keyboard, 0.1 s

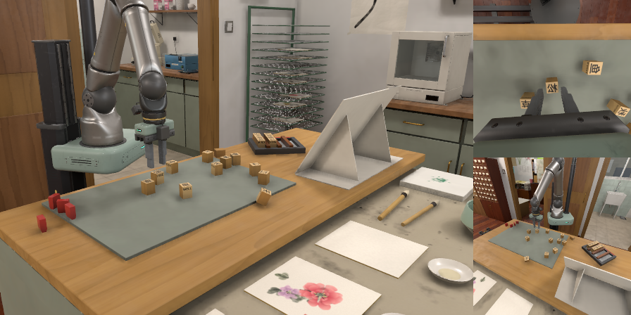R -232 392 1180, 0 100 0, 62 0 79, 35. Base. Camera 468, 0 30 95, 100 -1 0

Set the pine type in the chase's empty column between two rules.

> f3
